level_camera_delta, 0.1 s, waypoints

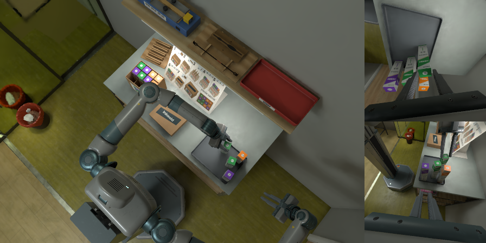R 351 1461 16, -44 82 37, 65 0 76, 16. L 184 1547 304, 46 87 -20, 40 0 92, 51. Base. Camera 1723, -5 96 28, 100 5 0

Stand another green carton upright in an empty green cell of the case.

R500500500500499500500 L500500500500499500486 B500500500
